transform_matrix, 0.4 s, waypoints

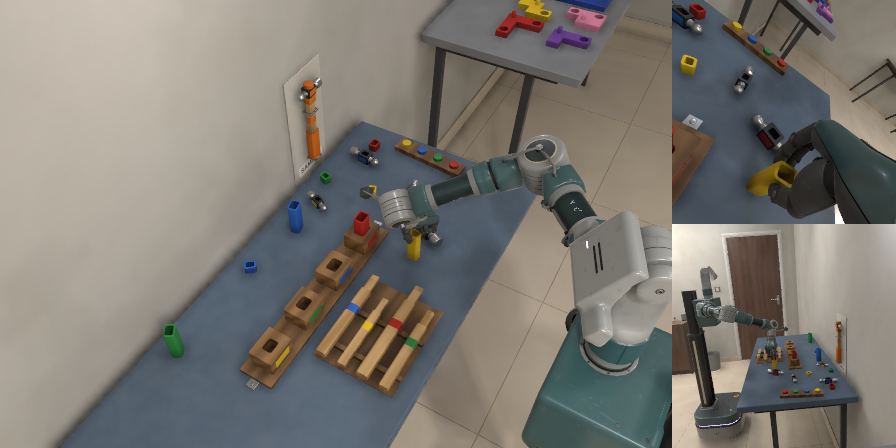R 549 -365 86, 1 0 -100, -10 -99 0, 19, tips 15 30 124, 23 64 126, 6 64 125, -10 40 62, -21 39 55. Base. Camera 90 587 1304, 40 -54 -74, -83 -55 -4
matrix: 0.995 -0.104 0.007 0.549 -0.104 -0.995 0.003 -0.365 0.007 -0.003 -1.000 0.086; gripper: 0.019; thumb: 0.015 0.030 0.124; index: 0.023 0.064 0.126; middle: 0.006 0.064 0.125; ring: -0.010 0.040 0.062; little: -0.021 0.039 0.055
base: 0.000 0.000 0.000

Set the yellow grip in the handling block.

matrix: 0.995 -0.104 0.007 0.549 -0.104 -0.995 0.002 -0.365 0.007 -0.003 -1.000 0.090; gripper: 0.005; thumb: 0.017 0.049 0.118; index: 0.022 0.053 0.123; middle: 0.005 0.054 0.121; ring: -0.010 0.040 0.058; little: -0.021 0.039 0.053
